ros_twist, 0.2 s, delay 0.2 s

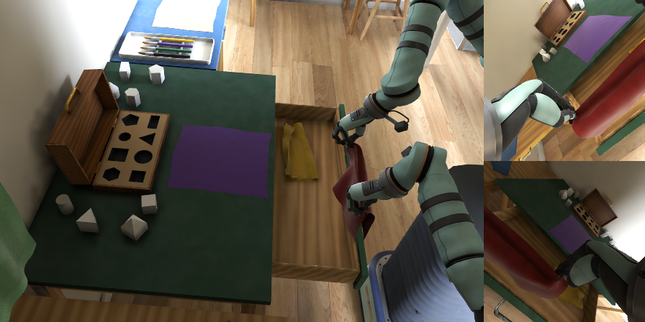R 496 -93 966, -12 0 -99, 99 -2 -12, 0, tips 7 41 99, 17 33 102, 4 50 104. L 499 111 966, -12 0 -99, -99 2 12, 0, tips 14 -30 104, 18 -39 104, 4 -32 102. Base. Camera 778 637 1728, -1 -65 -76, -100 -4 5

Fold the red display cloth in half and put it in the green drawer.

right_twist: {linear: {x: -0.152, y: 0.002, z: -0.039}, angular: {x: -0.01, y: 0.17, z: -0.01}}
right_gripper: {position: 0.000}
right_thumb: {thumb_x: 0.000, thumb_y: 0.000, thumb_z: 0.000}
right_index: {index_x: 0.000, index_y: 0.000, index_z: 0.000}
right_middle: {middle_x: 0.000, middle_y: 0.000, middle_z: 0.000}
left_twist: {linear: {x: -0.153, y: 0.004, z: -0.043}, angular: {x: -0.01, y: 0.20, z: 0.01}}
left_gripper: {position: 0.000}
left_thumb: {thumb_x: 0.000, thumb_y: 0.000, thumb_z: 0.000}
left_index: {index_x: 0.000, index_y: 0.000, index_z: 0.000}
left_middle: {middle_x: 0.000, middle_y: 0.000, middle_z: 0.000}
cmd_vel: {linear: {x: 0.000, y: 0.000}, angular: {z: 0.00}}
